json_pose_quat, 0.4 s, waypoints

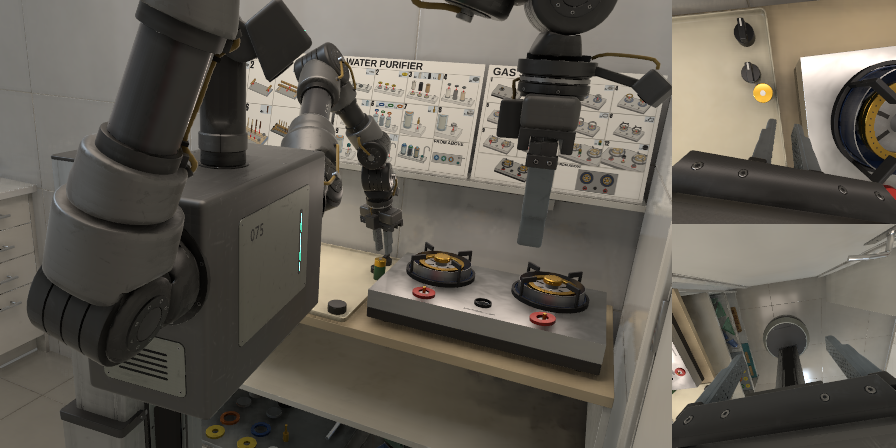R 450 -76 479, 0 0 -100, 0 -100 0, 110. L 104 741 121, 10 21 -97, 90 -43 0, 23. Base. Camera 439 -655 631, -31 90 -30, 94 34 5
{"right": {"position": [0.450, -0.076, 0.479], "rotation": [0.000, -1.000, 0.000, 0.000], "gripper": 0.110}, "left": {"position": [0.104, 0.741, 0.121], "rotation": [0.063, -0.840, -0.529, -0.101], "gripper": 0.023}, "base": [0.000, 0.000, 0.000]}

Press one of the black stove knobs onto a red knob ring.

{"left": {"position": [0.065, 0.844, 0.071], "rotation": [0.104, -0.735, -0.660, -0.116]}}
